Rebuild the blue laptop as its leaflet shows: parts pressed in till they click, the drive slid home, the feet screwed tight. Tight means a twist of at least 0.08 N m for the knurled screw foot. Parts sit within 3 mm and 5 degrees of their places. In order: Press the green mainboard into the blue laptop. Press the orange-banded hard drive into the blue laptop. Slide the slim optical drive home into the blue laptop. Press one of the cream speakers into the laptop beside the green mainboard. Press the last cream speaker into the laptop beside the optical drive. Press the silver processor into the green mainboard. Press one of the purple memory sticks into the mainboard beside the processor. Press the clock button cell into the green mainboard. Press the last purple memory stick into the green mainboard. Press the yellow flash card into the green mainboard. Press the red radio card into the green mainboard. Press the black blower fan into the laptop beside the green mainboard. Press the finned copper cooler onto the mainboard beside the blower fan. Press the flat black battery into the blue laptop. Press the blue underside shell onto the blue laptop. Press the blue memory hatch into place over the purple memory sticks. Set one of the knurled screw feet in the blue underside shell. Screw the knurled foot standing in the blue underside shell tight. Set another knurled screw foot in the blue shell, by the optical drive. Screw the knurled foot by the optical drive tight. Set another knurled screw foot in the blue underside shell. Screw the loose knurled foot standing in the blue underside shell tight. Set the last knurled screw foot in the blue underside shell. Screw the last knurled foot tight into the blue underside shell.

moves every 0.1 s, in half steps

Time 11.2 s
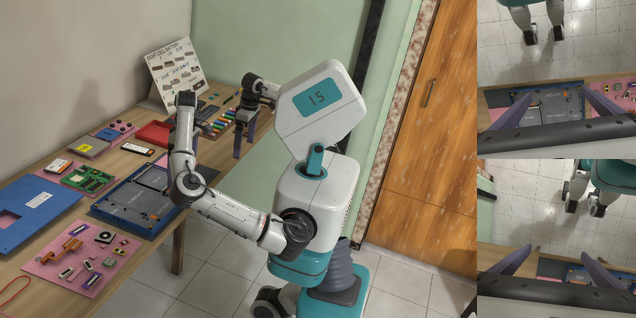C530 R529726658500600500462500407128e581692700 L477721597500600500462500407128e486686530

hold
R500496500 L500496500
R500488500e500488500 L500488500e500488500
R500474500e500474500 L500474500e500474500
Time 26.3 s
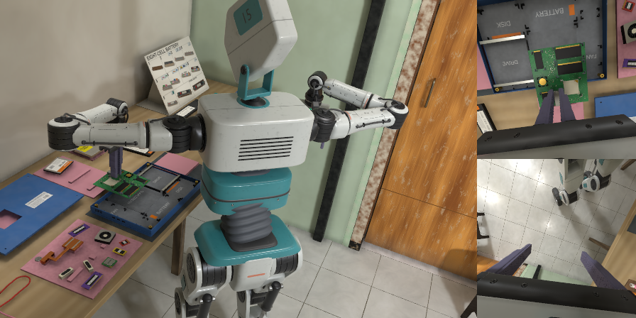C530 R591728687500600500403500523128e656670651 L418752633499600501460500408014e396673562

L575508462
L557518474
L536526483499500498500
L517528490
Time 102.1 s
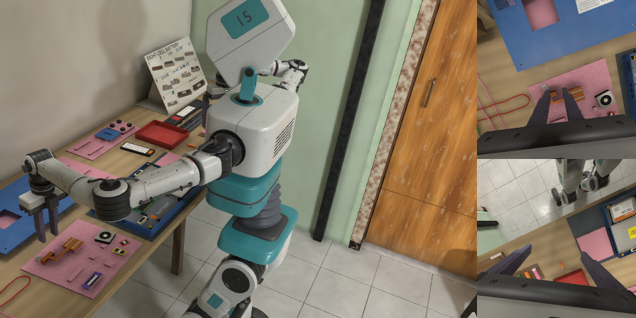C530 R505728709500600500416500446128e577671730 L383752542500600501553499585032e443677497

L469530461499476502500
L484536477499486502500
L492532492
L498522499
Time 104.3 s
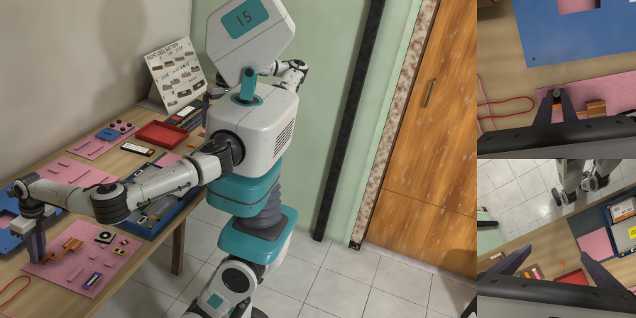C530 R505728709500600500416500446128e576671730 L379768536500600500541500591019e442681499

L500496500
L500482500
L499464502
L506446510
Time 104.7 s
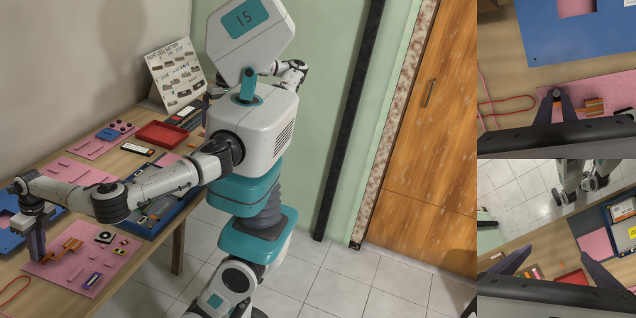C530 R505728709500600500416500446128e576671730 L378764536499600500541500591019e442680499

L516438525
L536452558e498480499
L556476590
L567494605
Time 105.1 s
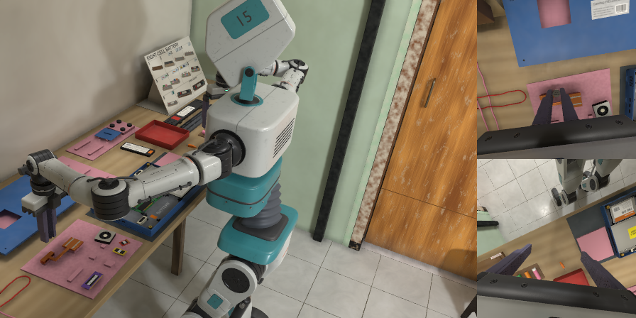C530 R505728709500600500416500446128e576671730 L386754548499600500541501591020e442677498

L568500608
L568500608
L567500610502502499500
L567500610e469506552
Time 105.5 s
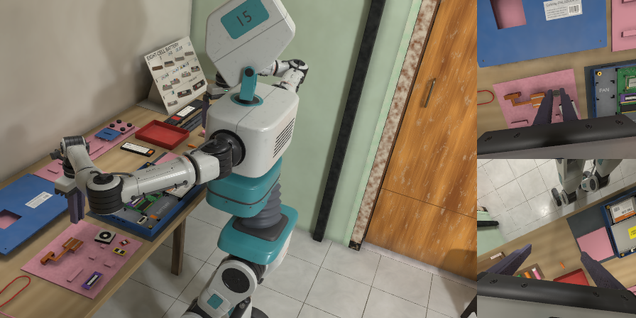C530 R505728709500600500416500446128e576671730 L401753572499600500542500591019e437678506

L568500608e467504561
L568502608e466506572
L568500608e468508580
L568500608
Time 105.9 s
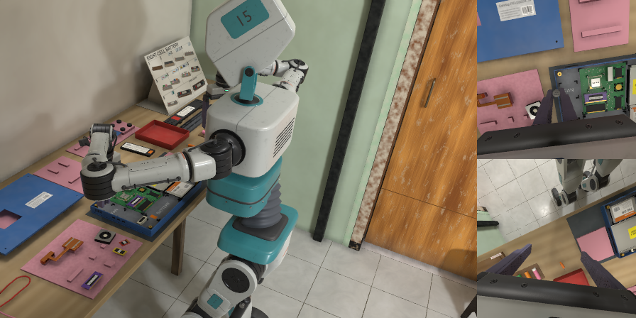C530 R505728709500600500416500446128e576670730 L416754595499600500542500591019e429680522

L566500607
L565500605
L562500600
L556502590
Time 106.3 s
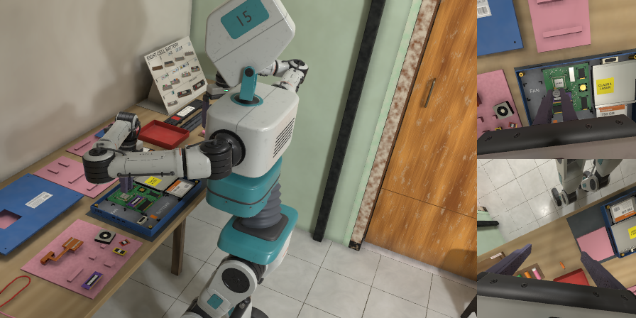C530 R505728709500600500416500446128e576671730 L430754618500600500542500591019e426682544

L547504577
L537512560
L528518543
L515522523
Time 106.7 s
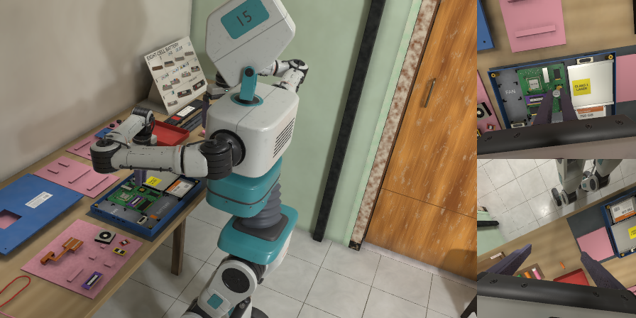C530 R505728709500600500416500446128e576671730 L439756632500600500542500591019e427685558

L502520507
L500514500
hold
hold
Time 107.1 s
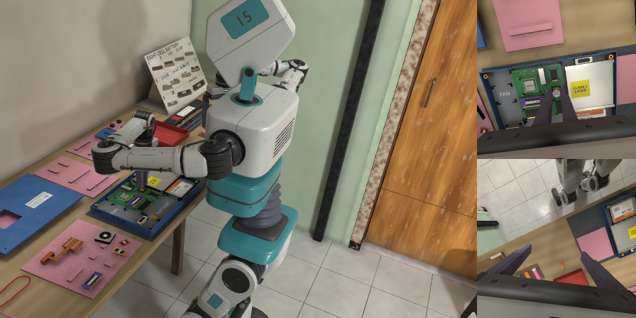C530 R505728709500600500416500446128e576671730 L440759633500600500542500591019e427686559

hold
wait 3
L499504502
L499510502
L500514500
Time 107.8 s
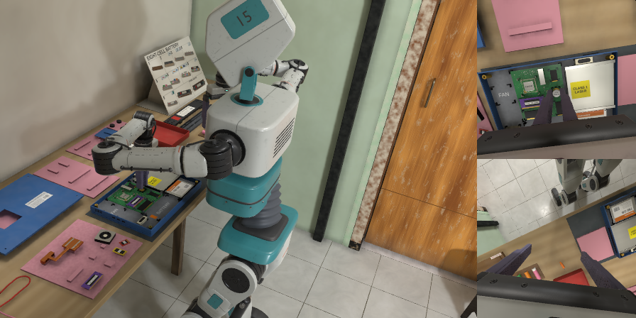C530 R505728709500600500416500446128e577671730 L439760633500600500542500591019e427687559

L500514500
L500514500
L500512500
L500508500
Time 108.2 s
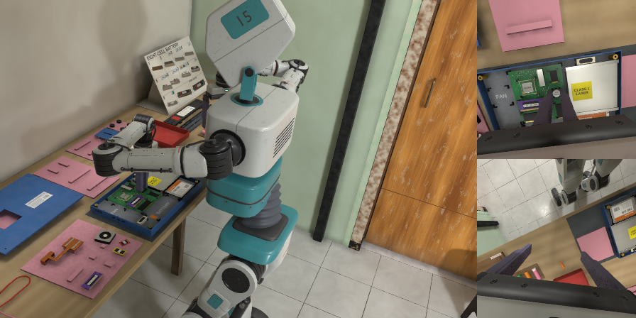C530 R505728709500600500416500446128e577671730 L439763633500600500542500591019e428688559

L500504500
hold
L500502500500500500515
L500502500500500500508
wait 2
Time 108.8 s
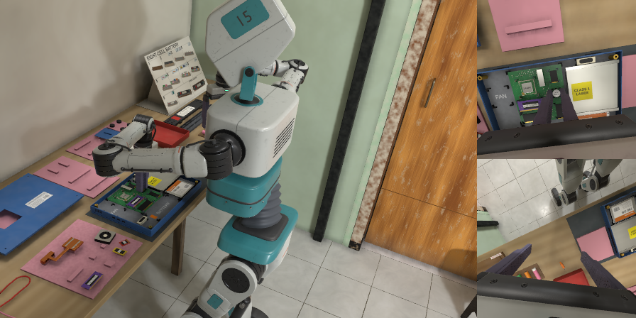C530 R505728709500600500416500446128e577671730 L439763633500600500542500591027e428688559

hold
hold
hold
L500494500
L500488500
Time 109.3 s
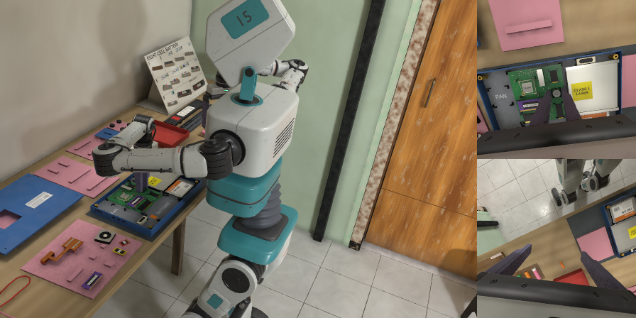C530 R505728709500600500416500446128e577671730 L439763633500600500542500591027e428688559

L500490500
L500496500
L500498500
L500500500502500501474
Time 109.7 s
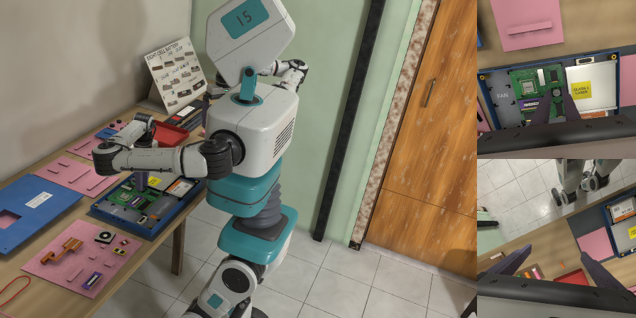C530 R505728709500600500416500446128e577671730 L439762633500600501542500591027e427687559

L500500500
hold
hold
hold
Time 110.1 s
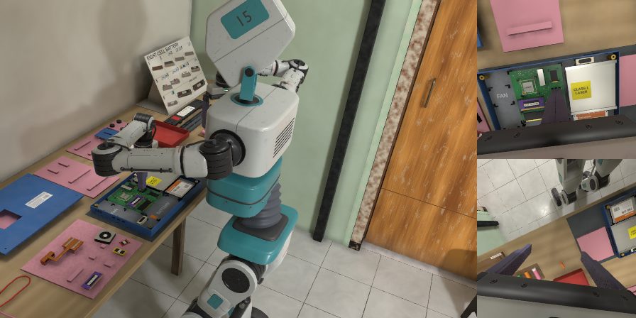C530 R505728709500600500416500446128e577671730 L439762633499600501542499591000e427687558

hold
L500502500
L500506500
L500510500
